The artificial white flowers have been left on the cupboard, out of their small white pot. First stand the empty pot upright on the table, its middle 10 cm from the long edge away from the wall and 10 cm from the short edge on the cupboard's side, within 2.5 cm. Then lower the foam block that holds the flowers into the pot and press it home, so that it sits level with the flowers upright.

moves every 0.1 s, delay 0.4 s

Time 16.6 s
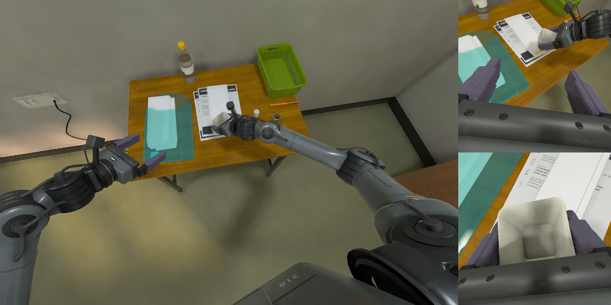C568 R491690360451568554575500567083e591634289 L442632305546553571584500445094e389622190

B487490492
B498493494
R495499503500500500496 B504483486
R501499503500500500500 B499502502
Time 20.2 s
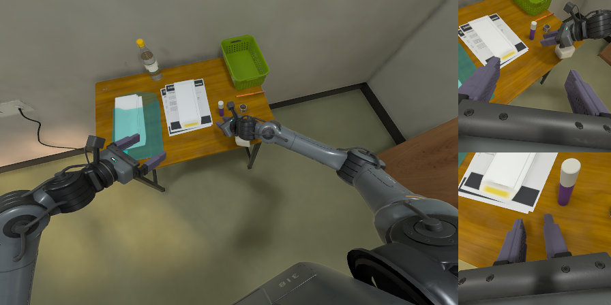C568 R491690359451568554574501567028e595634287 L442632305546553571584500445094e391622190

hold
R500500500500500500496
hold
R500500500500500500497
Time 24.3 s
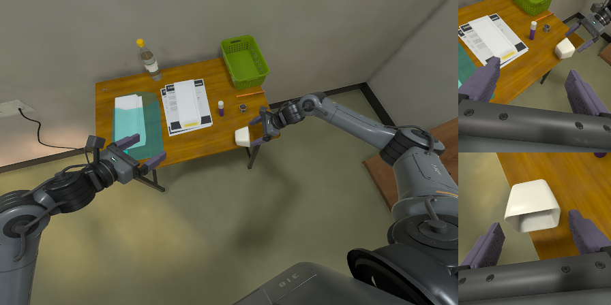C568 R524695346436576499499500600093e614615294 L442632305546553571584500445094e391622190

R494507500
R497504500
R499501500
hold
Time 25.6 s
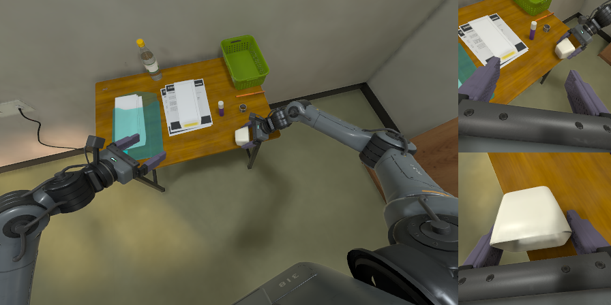C568 R517705346436577500499500600088e606621295 L442632305546553571584500445094e391622190

hold
R500497500501498496500
R501494501502497492505
R502491502504496488500
R503490502505494486500
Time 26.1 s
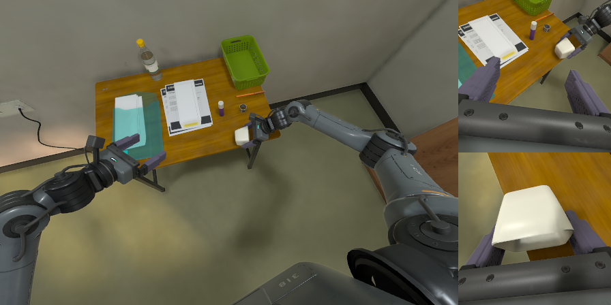C568 R517705346436577500499500600083e606621295 L442632305546553571584500445094e391622190

R503488503505493485500
R504488504505494484500
R505490506505494484500e484494512
R507492508505494484500
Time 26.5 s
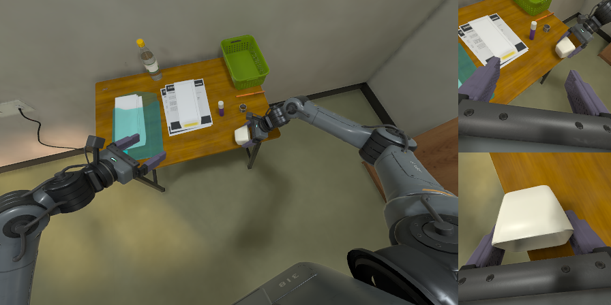C568 R517702346445583500495497600083e605619297 L442632305546553571584500445094e391622190

R508493511505494484500
R509494512506494484500
R510496512506494485500
R511498512505494485500e479487514
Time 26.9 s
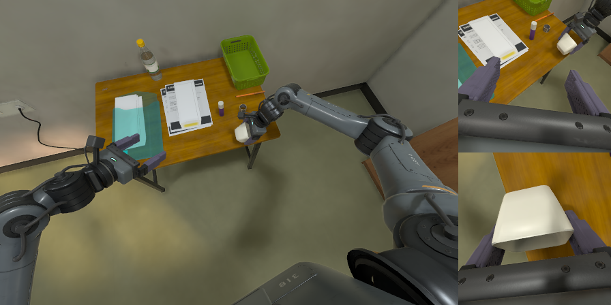C568 R519698348463593502485492599083e600615303 L442632305546553571584500445094e391622190

R510499512505494484500e477483515
R510498514505494484500e476483514
R510499513505494484500e476486511
R511499513506494484500e475486510
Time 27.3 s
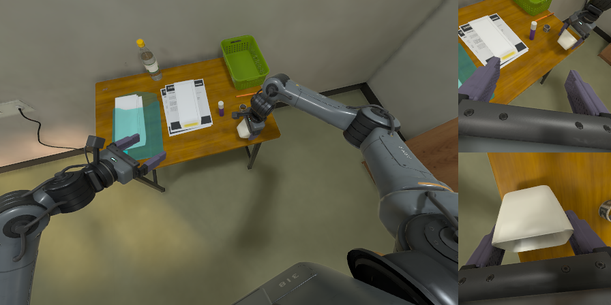C568 R523695353488599509472488595083e592612308 L442632305546553571584500445094e391622190

R511498513505494485500e474488508
R510498513505494485500e473490506
R510498513505494484500e470490505
R510498513506494484500e470492503
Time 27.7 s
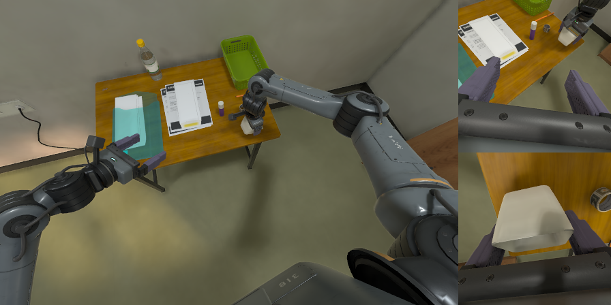C568 R527695358508599515462489592083e581605314 L442632305546553571584500445094e391622190

R509497513506494485500e471494501
R509497512505494485500e472496499
R508497511504495487500e473495499
R506498508503496490500e478496498
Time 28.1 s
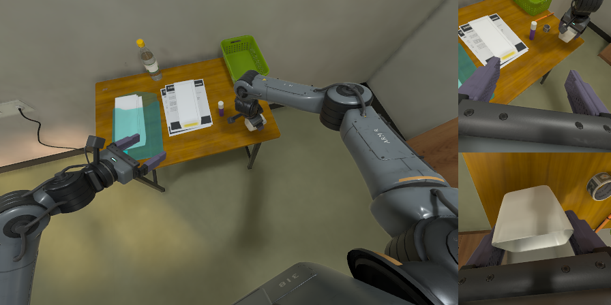C568 R533694365532591526450493586083e569600317 L442632305546553571584500445094e391622190

R503498505502498495500
hold
hold
hold
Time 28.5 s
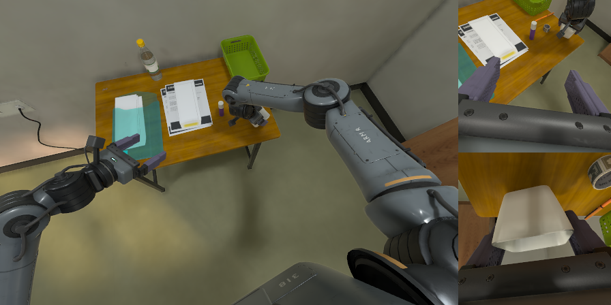C568 R536693370547581535442498582083e557597317 L442632305546553571584500445094e391622190

R500507500e495501499
R500514500e491504497
R499516499e490507496
R499516499
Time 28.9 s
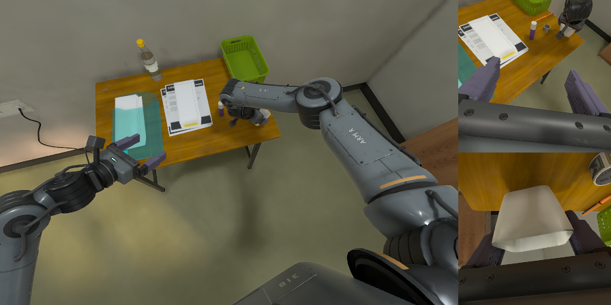C568 R537693372551577538440500580083e554597317 L442633305546553571584500445094e391622190

R500513500
R500508500
R500503500
R500501500
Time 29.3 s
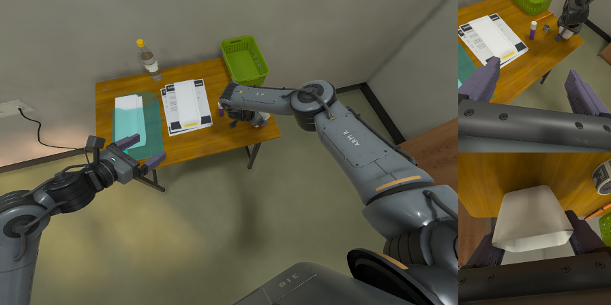C568 R537698371551577538440500580083e551599316 L442632305546553571584500445094e391622190

hold
hold
R500500500500500500511
hold
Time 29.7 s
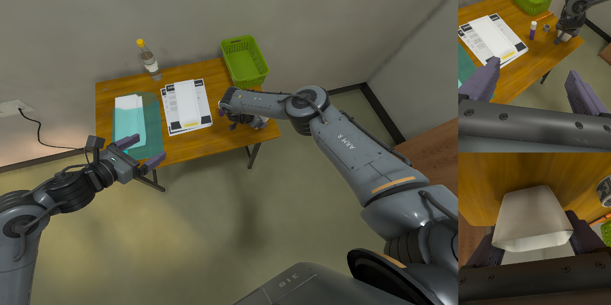C568 R537701371551577538440500580083e549601314 L442632305546553571584500445094e391622190

hold
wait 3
R500499500
R497494498
R494488496
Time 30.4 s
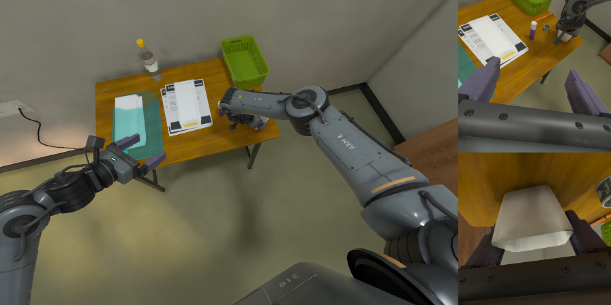C568 R537702371551577538440500580084e549601314 L442632305546553571584500445094e391622190

R491481494
R490476493
R490475492e496479506
R490478493e492477505
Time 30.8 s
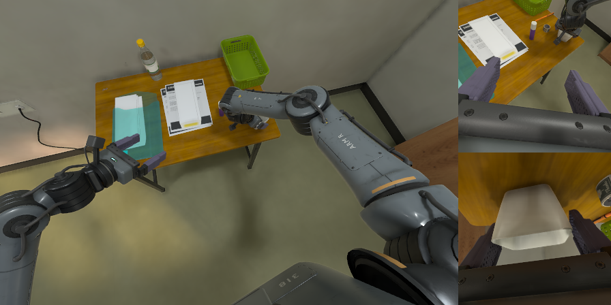C568 R537701371551577538440500580094e549601315 L442632305546553571584500445094e391622190

R491481494501502502500e498480504
R493484495503505506500e504481505
R496486497504508509500e509480506
R496488498505510511500e513481506
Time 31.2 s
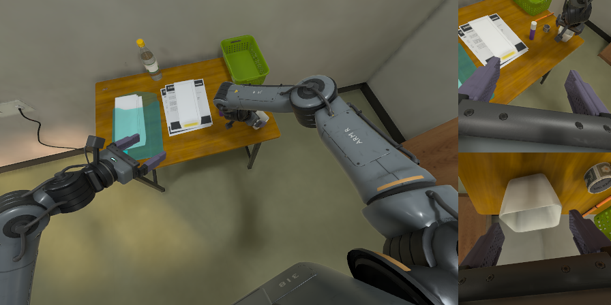C568 R533692368550577538440499580094e550594317 L442632305546553571584500445094e391622190

R496488498505511513500e516480506
R496488498505511513500
R496488498506511513500
R497488498506511513500
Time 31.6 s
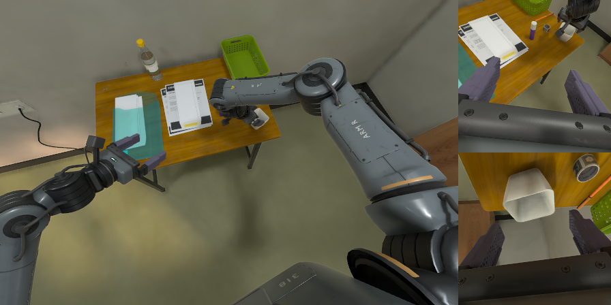C568 R530683366547580538446492584094e551585319 L442632305546553571584500445094e391622190

R498488499505511513500
R498488499505511513500
R499488499506511513500
R501488498506511513500
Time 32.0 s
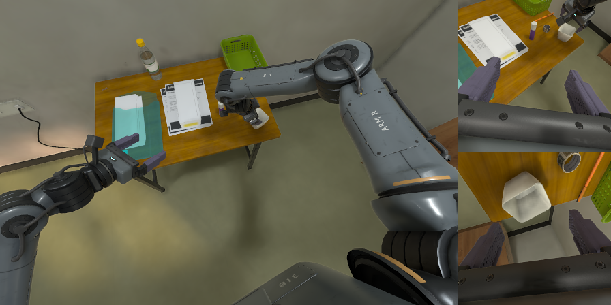C568 R528678365537585538464475590094e559577321 L442632305546553571584500445094e391622190

R503488498506510513500
R504489499506510513500
R505489499505511513500
R506490498505511513500
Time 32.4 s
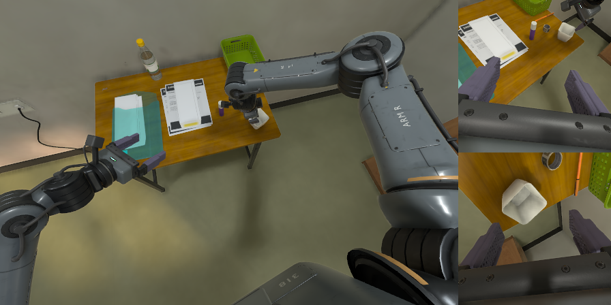C568 R527672364526588541486462591094e569574322 L442632305546553571584500445094e391622190

R508491498506511513500
R508491498506511513500
R509492499506511513500
R509493499506510513500
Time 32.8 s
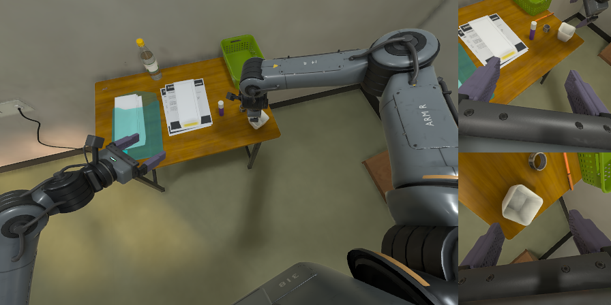C568 R528667364515588545510453588094e582572321 L442632305546553571584500445094e391622190

R510493499505510513500
R511493499505511513500
R511493499506511513500
R511494499506511513500
